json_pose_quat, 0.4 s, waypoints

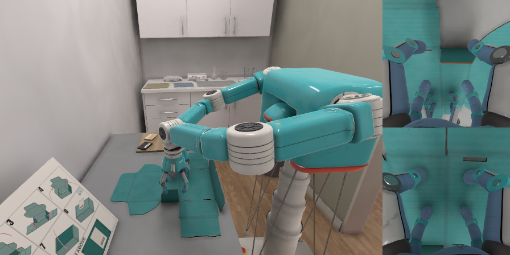R 518 -23 822, -1 0 -100, -73 68 0, 68, tips 0 -42 123, 38 0 122, 0 39 123, -38 0 122. L 528 150 894, 0 0 -100, 69 72 0, 74, tips 0 44 124, 42 0 124, 0 -43 124, -42 0 124. Base. Camera 476 745 1374, -2 -92 -40, -100 2 -1
{"right": {"position": [0.518, -0.023, 0.822], "rotation": [0.002, 0.401, -0.916, -0.002], "gripper": 0.068, "thumb": [0.000, -0.042, 0.123], "index": [0.038, 0.000, 0.122], "middle": [0.000, 0.039, 0.123], "ring": [-0.038, 0.000, 0.122]}, "left": {"position": [0.528, 0.150, 0.894], "rotation": [0.001, 0.375, 0.927, -0.002], "gripper": 0.074, "thumb": [0.000, 0.044, 0.124], "index": [0.042, 0.000, 0.124], "middle": [0.000, -0.043, 0.124], "ring": [-0.042, 0.000, 0.124]}, "base": [0.000, 0.000, 0.000]}

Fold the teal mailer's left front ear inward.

{"right": {"position": [0.457, -0.004, 0.827], "rotation": [-0.003, 0.385, -0.923, -0.001], "gripper": 0.085, "thumb": [0.000, -0.049, 0.123], "index": [0.050, 0.000, 0.123], "middle": [0.000, 0.049, 0.123], "ring": [-0.049, 0.000, 0.123]}, "left": {"position": [0.476, 0.167, 0.895], "gripper": 0.109, "thumb": [0.000, 0.061, 0.123], "index": [0.061, 0.000, 0.123], "middle": [0.000, -0.061, 0.123], "ring": [-0.062, 0.000, 0.123]}}
